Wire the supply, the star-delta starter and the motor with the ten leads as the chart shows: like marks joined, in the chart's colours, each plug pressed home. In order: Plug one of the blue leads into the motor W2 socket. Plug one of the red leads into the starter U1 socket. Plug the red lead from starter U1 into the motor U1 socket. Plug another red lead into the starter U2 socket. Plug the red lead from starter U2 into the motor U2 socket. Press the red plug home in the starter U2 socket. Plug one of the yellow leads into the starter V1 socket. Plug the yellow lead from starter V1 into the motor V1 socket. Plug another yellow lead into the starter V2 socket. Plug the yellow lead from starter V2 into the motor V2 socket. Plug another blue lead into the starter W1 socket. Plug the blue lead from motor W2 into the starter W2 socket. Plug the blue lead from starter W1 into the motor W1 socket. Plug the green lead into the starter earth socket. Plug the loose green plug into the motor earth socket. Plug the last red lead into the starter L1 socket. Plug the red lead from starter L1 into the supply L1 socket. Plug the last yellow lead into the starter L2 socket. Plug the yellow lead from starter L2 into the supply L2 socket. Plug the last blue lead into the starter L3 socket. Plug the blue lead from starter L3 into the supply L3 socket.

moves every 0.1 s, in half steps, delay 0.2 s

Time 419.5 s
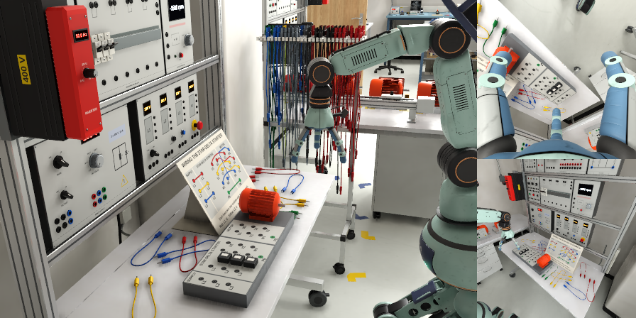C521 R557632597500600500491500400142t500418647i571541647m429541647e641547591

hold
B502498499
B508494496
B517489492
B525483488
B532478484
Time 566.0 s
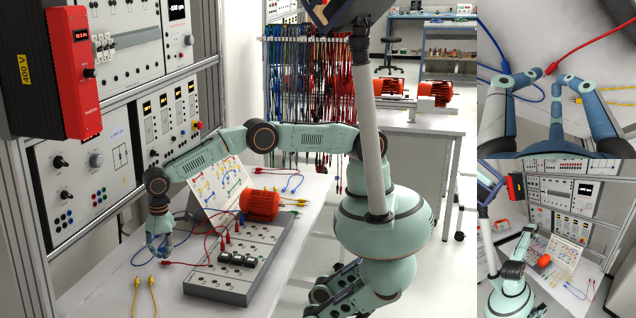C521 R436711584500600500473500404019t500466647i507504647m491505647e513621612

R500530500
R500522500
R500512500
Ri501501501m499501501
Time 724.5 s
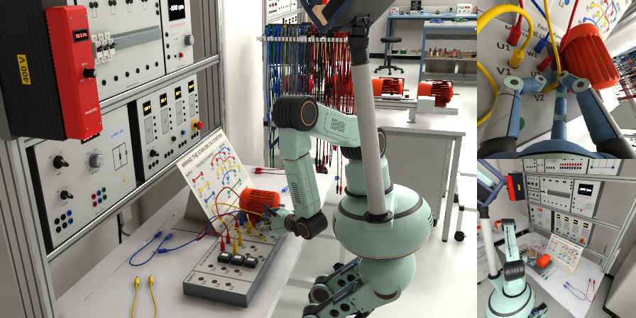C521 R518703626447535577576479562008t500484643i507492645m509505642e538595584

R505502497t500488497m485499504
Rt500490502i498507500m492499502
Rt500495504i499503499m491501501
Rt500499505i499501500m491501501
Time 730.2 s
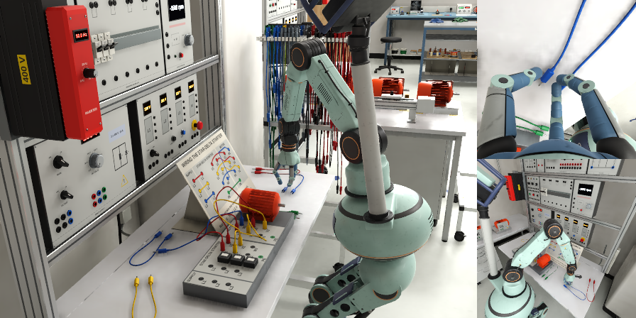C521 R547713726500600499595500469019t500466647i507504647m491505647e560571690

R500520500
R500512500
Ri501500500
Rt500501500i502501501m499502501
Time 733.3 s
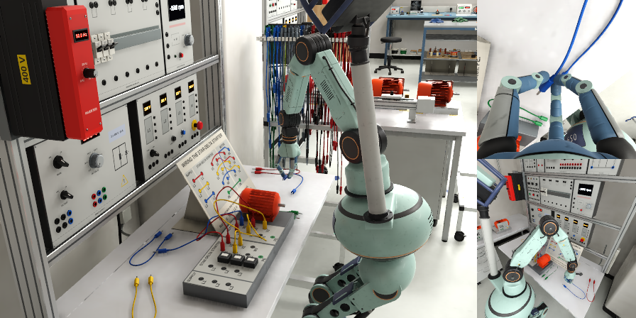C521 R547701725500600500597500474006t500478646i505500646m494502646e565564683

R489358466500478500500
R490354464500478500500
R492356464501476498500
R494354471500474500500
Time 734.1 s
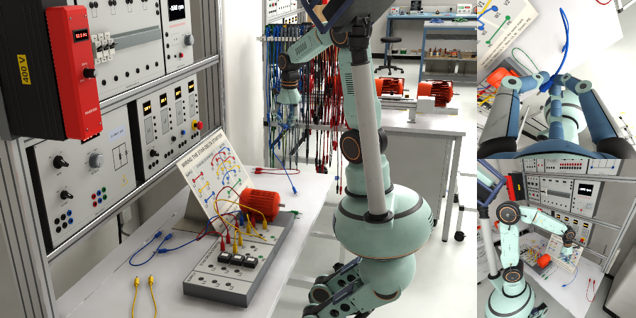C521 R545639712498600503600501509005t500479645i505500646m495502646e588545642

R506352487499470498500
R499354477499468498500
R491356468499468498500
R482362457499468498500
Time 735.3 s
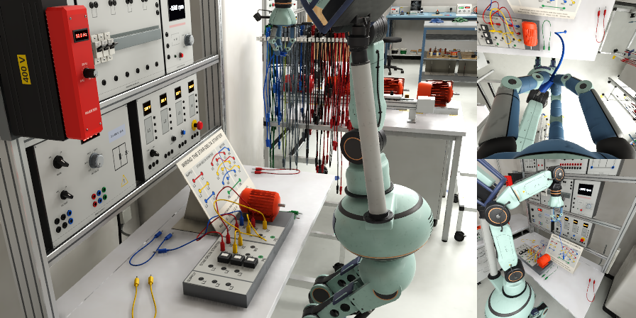C521 R535567683498600504568499573005t500479645i505500646m495502646e598545635

R428500393496464501500
R425500394497464503500
R421498393496464505500
R418500396498466512500
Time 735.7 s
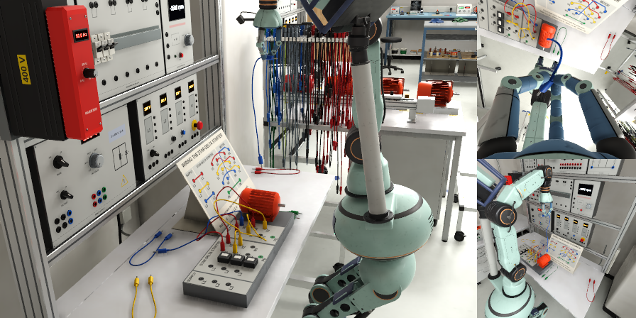C521 R519566657497600503544499590005t500479645i505500646m495502646e594545644

R416502402498466520500
R413500405497466524500
R407500407499466525500
R401502412499466525500
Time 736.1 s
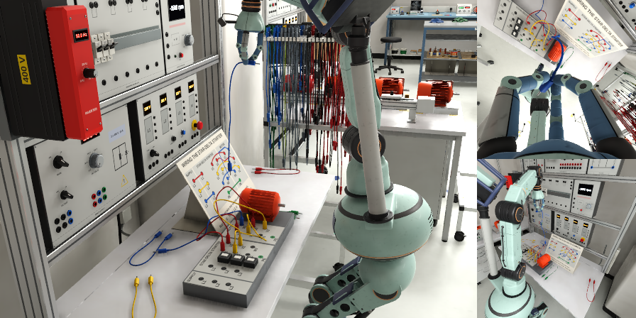C521 R504566638489599501523501597005t500479645i505500646m495502646e586546644

R398504415499466525500
R398512422499468525500
R396526427498470527500
R400552435500470527500
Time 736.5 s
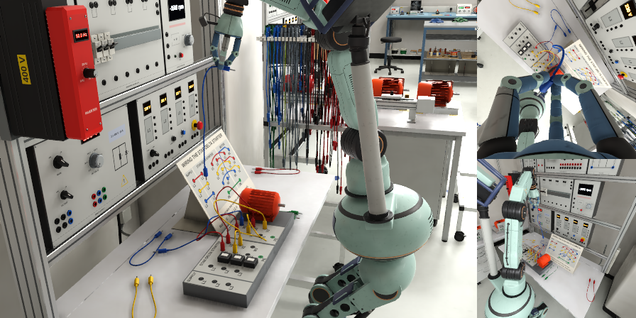C521 R480566617470595496494502600005t500479645i505500646m495502646e570550639

R408576445503472526500
R418598455503472526500
R427614464503474526500
R437618473503478524500
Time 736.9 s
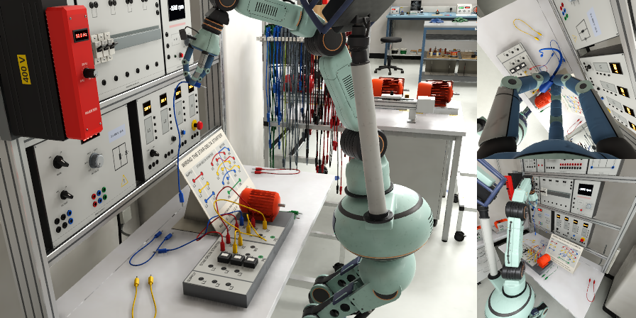C521 R460579604455589489473498596005t500479645i505500646m495502646e565552636

R448618478505480518500
R458618479505484510500
R469612485503490505500
R482596490501494502500
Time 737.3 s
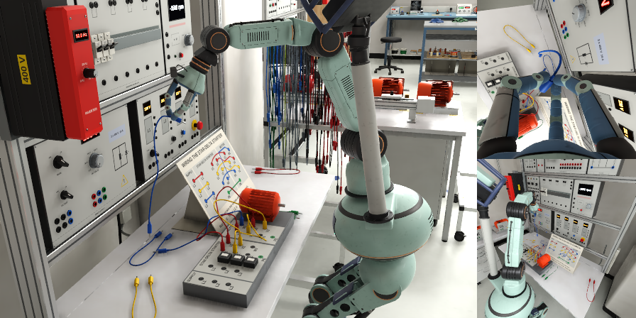C521 R447604598446582484458490590005t500479645i505500646m495502646e562553635

R490576497
R496548499502498501500
R500524500502498501500
hold
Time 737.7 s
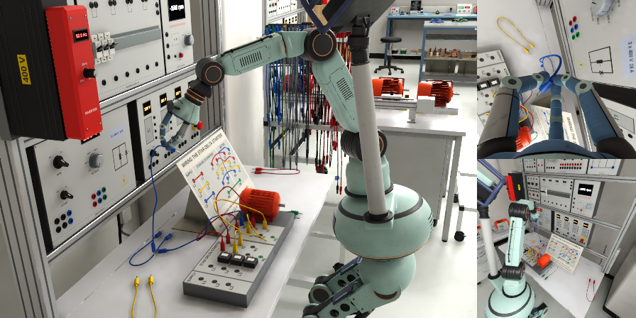C521 R443621596445582483455488589005t500479645i505500646m495502646e558555635

hold
hold
R500502500
hold
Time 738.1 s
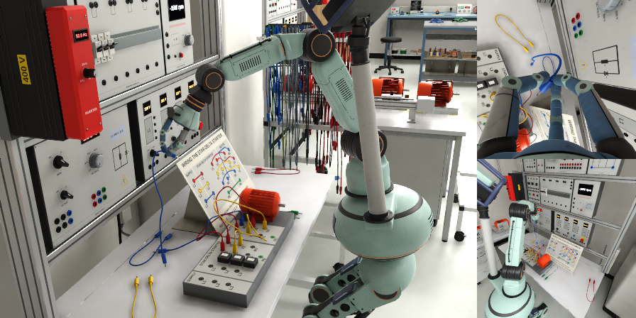C521 R443624596445582484454487588005t500479645i505500646m495502646e558555634

R500500500
hold
hold
hold
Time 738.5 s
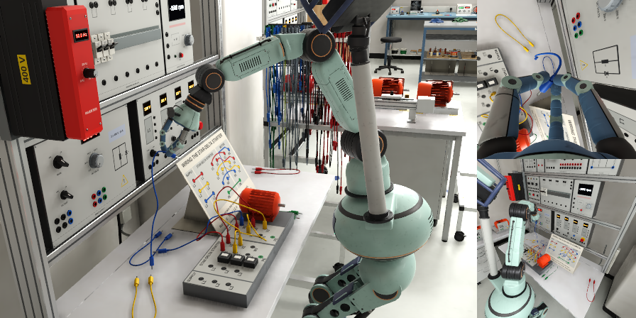C521 R443624596445582484454487588005t500479645i505500646m495502646e558555634

hold
hold
hold
hold
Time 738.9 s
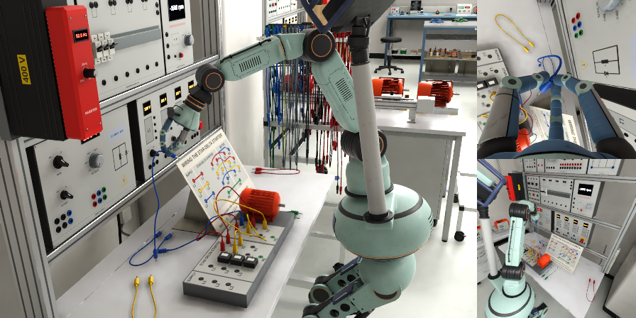C521 R443624596445582484454487588005t500479645i505500646m495502646e558555634

hold
hold
hold
R514510496491500503500
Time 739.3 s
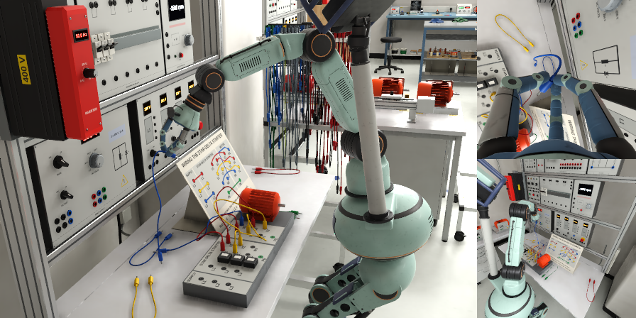C521 R443624596445582484454487588005t500479645i505500646m495502646e558555634

R529522492479502508500
R552534488472508517500
R570548483468512524500
R583558479467514528500
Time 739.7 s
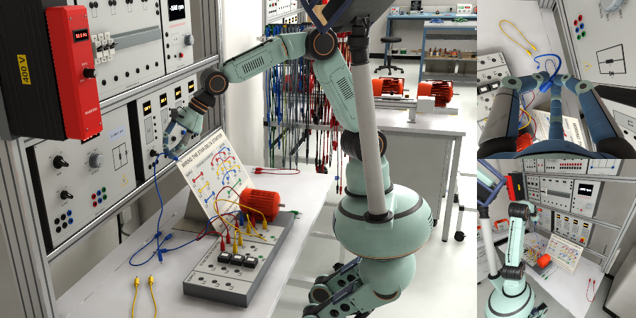C521 R446627595443579478455493589005t500479645i505500646m495502646e561554636

R590562479470516531500
R592562477472518531500
R592564473476520531500
R583576466491526529500
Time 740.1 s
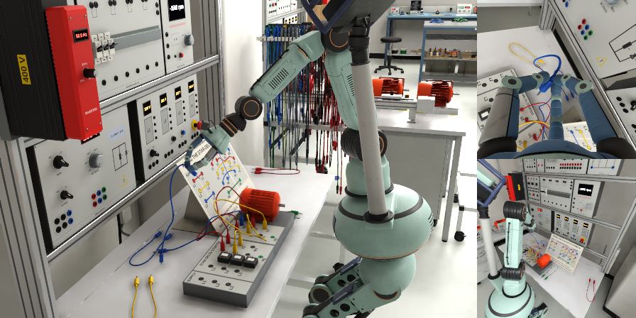C521 R463638591426559468465507594005t500479645i505500646m495502646e572549639

R568584460510530528500
R556592452530530534500
R553596449540526539500
R557596456537518536500
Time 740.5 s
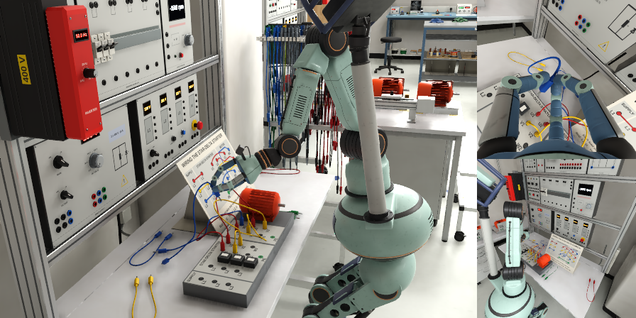C521 R481653585410539480481507598005t500479645i505500646m495502646e564553628

R567594470527510529500
R578580492514504517500
R581570514
R563574527
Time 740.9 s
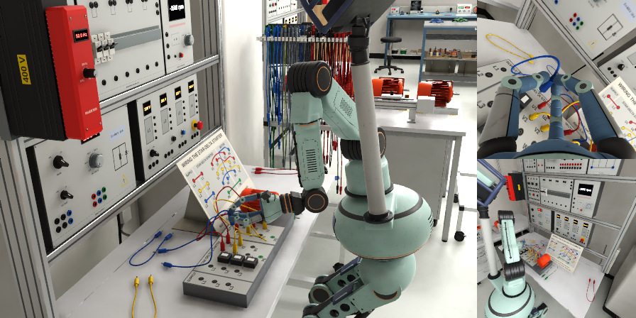C521 R493673577401517500497480598005t500479645i505500646m495502646e548577591

R535580531
R500564521500500500500
R479540508
R480520504
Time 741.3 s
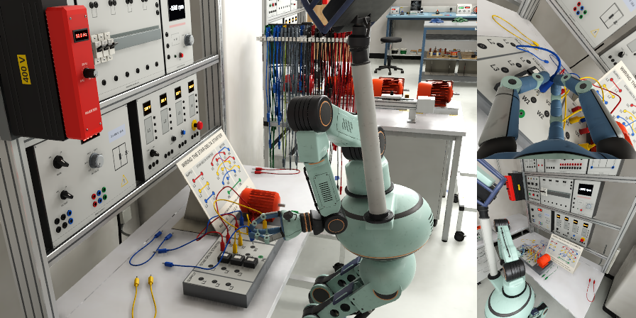C521 R507689582401514501498478598005t500479645i505500646m495502646e546597575

R492508500
hold
hold
hold
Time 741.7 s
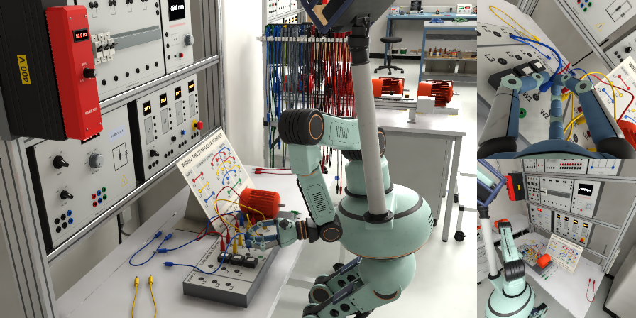C521 R503695584401514501498478598005t500479645i505500646m495502646e541603576

R497506503
R496514507
R494514507
R494508505
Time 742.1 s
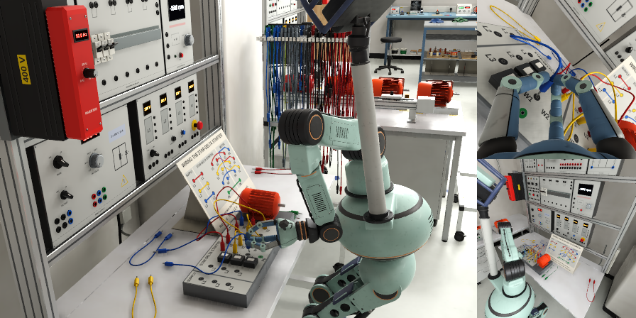C521 R503696584401514501498478598005t500479645i505500646m495502646e540605576

R495504503
R498504501
R499506502
hold
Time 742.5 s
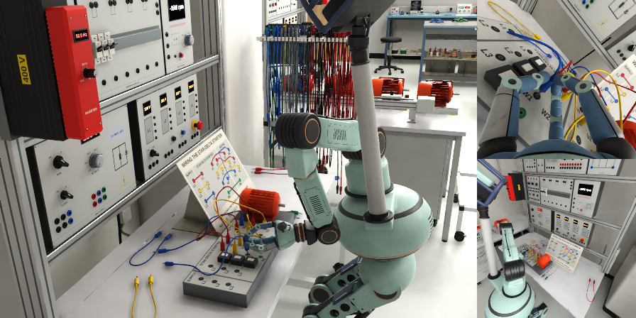C521 R502697585401514501498478598005t500479645i505500646m495502646e539606577

R500502500
hold
hold
hold
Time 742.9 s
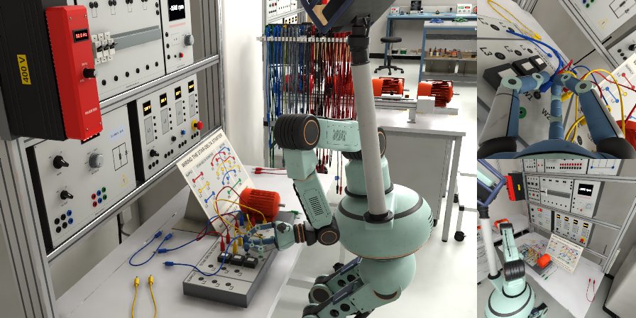C521 R502698585401514501498478598005t500479645i505500646m495502646e539607577

R502502501t500521489i471487476m529484475
Rt500522488i470486474m530483473
R504502499m531483473
R506502500t500522488
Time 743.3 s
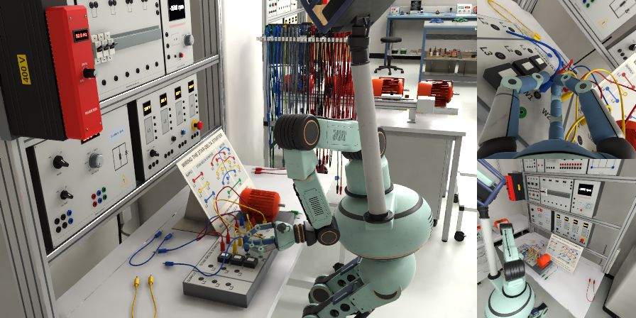C521 R502698585401514501498478598005t500479645i504500646m495502646e539607576

R508504500
R508504502i470486474
R508504502
R508504502
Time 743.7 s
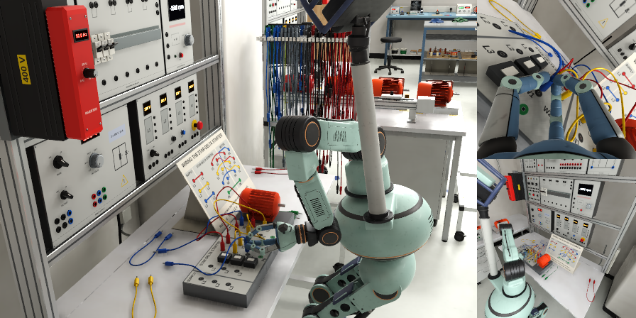C521 R503699585401514501498478598005t500479645i504499646m495502646e539608575

R504506501500500494500
R499506502501500490500
R499504502500500492500
hold
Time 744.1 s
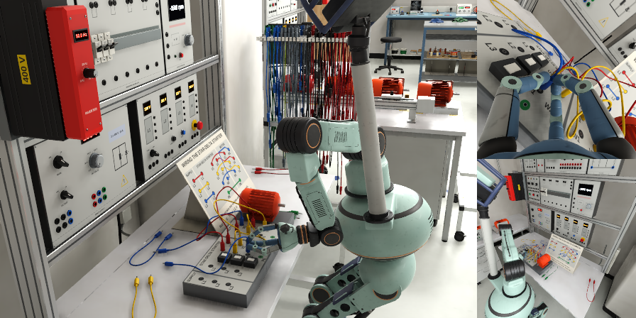C521 R504699585401515501497478598005t500479645i505499646m495502646e540608575

hold
R499502504
R496502505
R496502505
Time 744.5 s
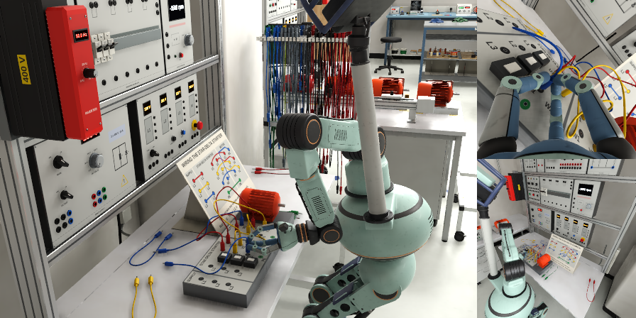C521 R504700585402518501497479598004t500479645i505499646m495502646e540606576

R499504504
hold
hold
hold
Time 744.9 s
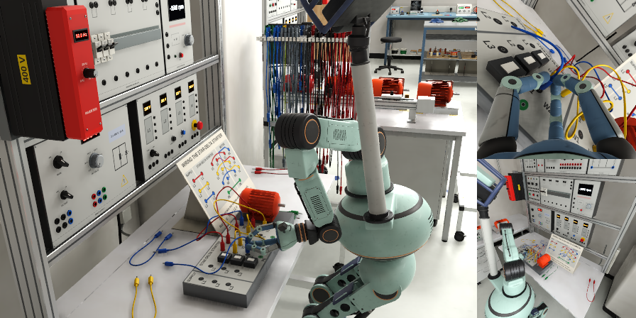C521 R504700586402518501497479598004t500479645i504499646m495501647e539606576

R499500502t500526485i466484467m535481466
R498500501t500527484i466483466m536481464
hold
R500504500501500498500i466483466
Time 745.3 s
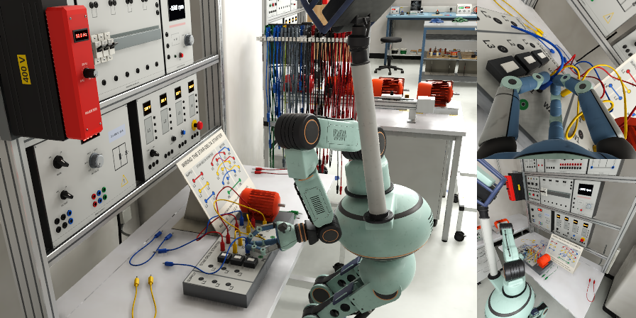C521 R503700586402518501497479598004t500479645i504499645m494501646e539606577

R500508500501500490500t500527484
R498510501501500482500
R498514501
R498518501i465483465
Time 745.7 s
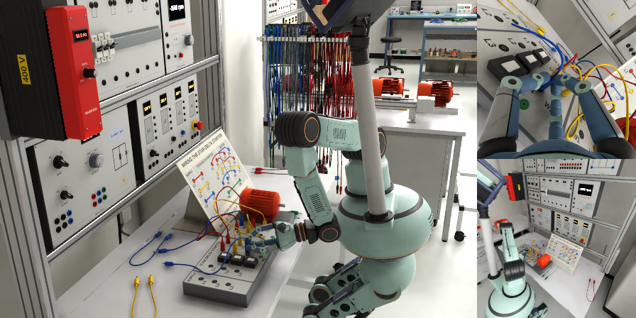C521 R503701586403523501496479598004t500480645i504499645m495502646e539605577

R498516501501500496500
hold
hold
R498504501
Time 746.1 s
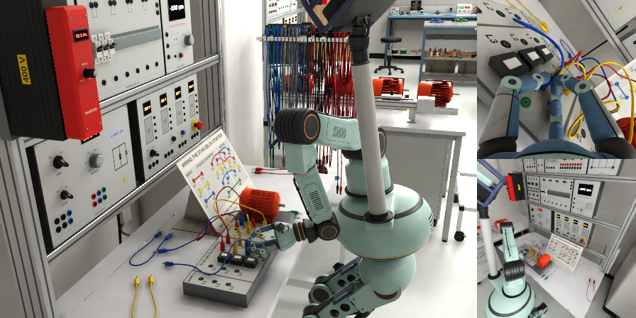C521 R503702586404526500495479598004t500480645i504499645m495502646e539603578

R498500501
R498500501
R498500501
hold
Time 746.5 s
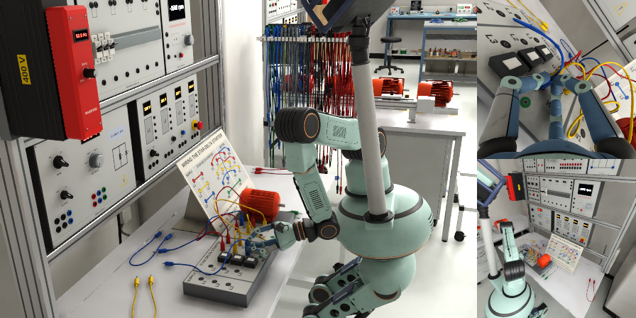C521 R503702586404527500494479598004t500480645i504499645m495502646e539602579

hold
hold
Rt500506496i483493488m519490485
Rt500484499i503505501m497503500
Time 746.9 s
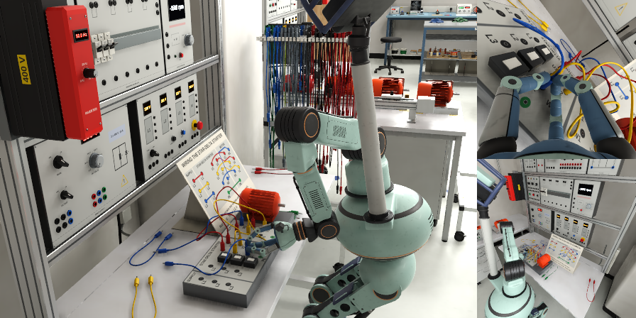C521 R503702586404527500494479598004t500480645i504499645m495502646e539602579

Rt500487498
Rt500486497
Rt500493501
Rt500499503
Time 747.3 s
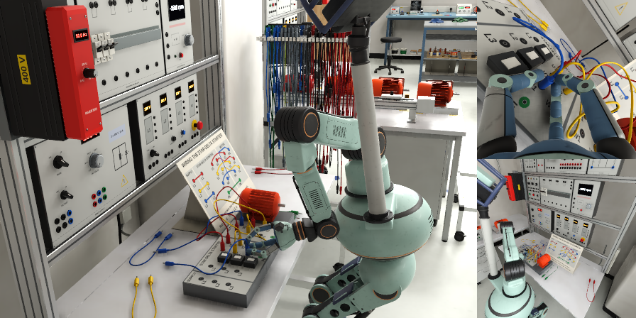C521 R503702586404527501495479598016t500468643i506502646m492504647e539602579

Rt500502504
Rt500503502
Rt500502501
hold
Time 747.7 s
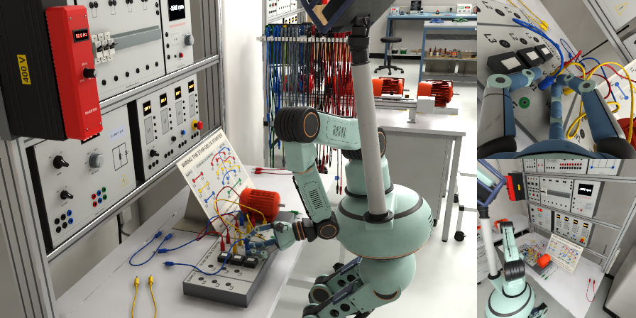C521 R503702586404527501495479598019t500465646i507504646m491504647e539602579

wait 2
R510494503
R520484504
R527470500
R529460500
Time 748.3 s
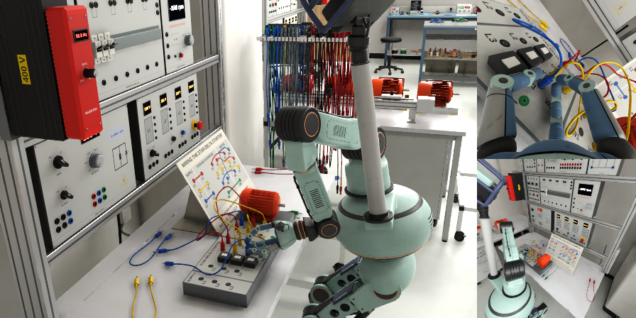C521 R505700586404527500494479598018t500466646i507504646m491505647e540601578

R511454499
R487450494502500499500
R467440469513494491500
R458432444522486483500
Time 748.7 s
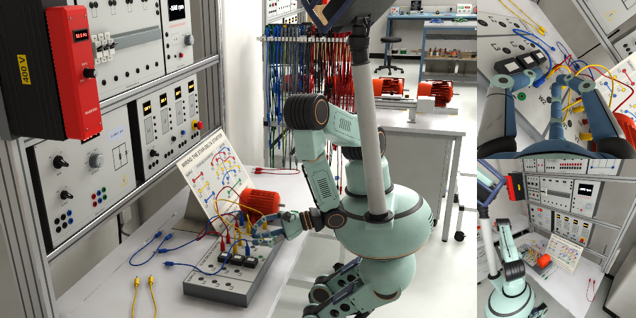C521 R507690586404528501494478597018t500466646i507504646m491505647e546589581

R455430428527478479500
R454436422527470479500
R456440416526460483500
R454442415527452485500
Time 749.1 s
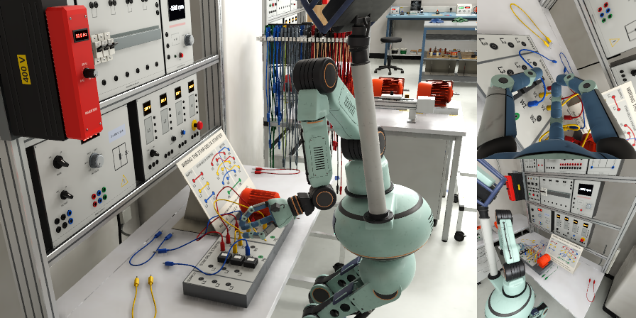C521 R498677571409541493476462589018t500466646i507504646m491505647e555568598

R446444421530446490500
R436448429530442496500
R417460448533444501500
R402472471538446505500
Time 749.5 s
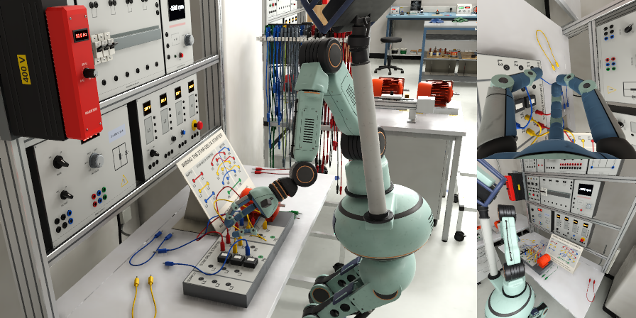C521 R489666555418550473447449568018t500466646i507504646m491505647e559560609

R398486499544450507500
R396498521548452506500
R400508535549454504500
R406516543549456504500
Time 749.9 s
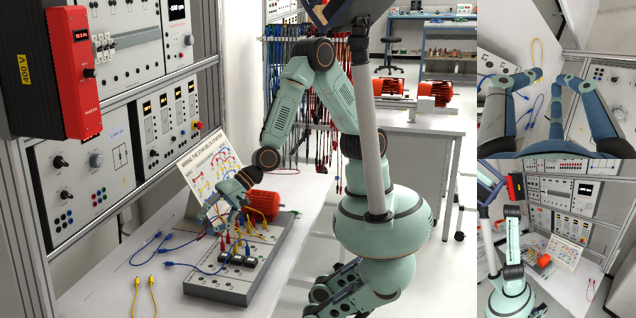C521 R466661550430559459430430518018t500466646i507504646m491505647e552561618

R414526552549454502500
R419536561548450500500
R431546569547446497500
R445554571545442495500
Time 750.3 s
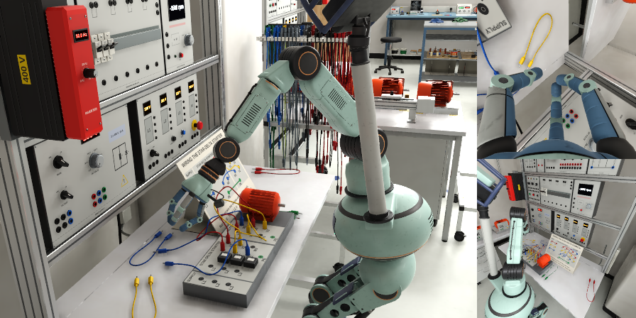C521 R448666559442571461434430472018t500466646i507504646m491505647e544566620

R461558574543440494500
R472560573544438492500
R479560569543438490500
R484560566543440488500
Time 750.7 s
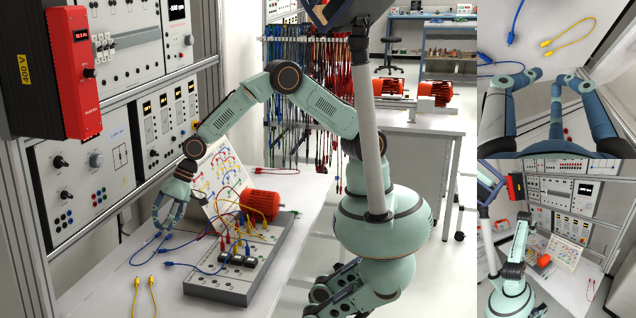C521 R437679577464587467460454421018t500466646i507504646m491505647e529580624

R484560566543440488500
R483562566540438485500
R483568566537438482500
R484570566533440481500
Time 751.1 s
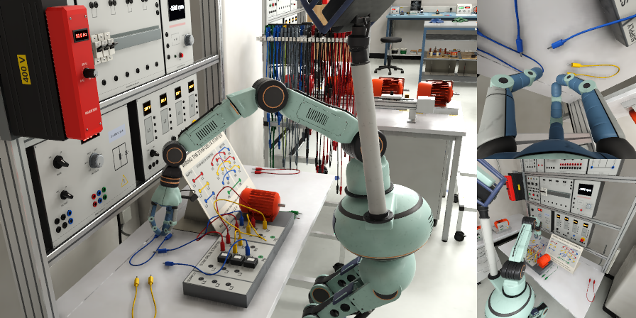C521 R434693592485598484500484401018t500466646i507504646m491505647e519596624

R490560547523454486500
R494546525513472491500
R498524512506488495500
R499508504
